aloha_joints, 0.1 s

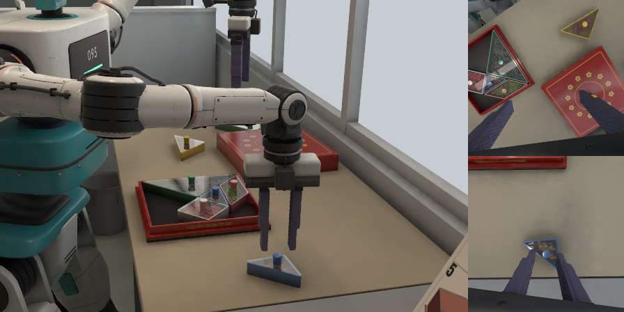R joints 94 29 -101 74 -84 82 -59, 556 -178 73, 0 0 -100, 97 24 0, 40. L joints -24 135 33 106 129 -80 35, 412 297 255, 0 0 -100, 0 100 0, 128. Torso joints 379. Base. Camera 619 -1141 593, -14 93 -35, 99 16 2
[-0.423, 2.354, 0.572, 1.846, 2.251, -1.399, 0.606, 1.00, 1.648, 0.503, -1.771, 1.299, -1.463, 1.433, -1.033, 0.31, 0.379, 0.000, 0.000, 0.000]

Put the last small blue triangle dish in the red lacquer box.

[-0.423, 2.354, 0.572, 1.846, 2.252, -1.399, 0.606, 1.00, 1.627, 0.501, -1.778, 1.298, -1.475, 1.412, -1.031, 0.31, 0.379, 0.000, 0.000, 0.000]
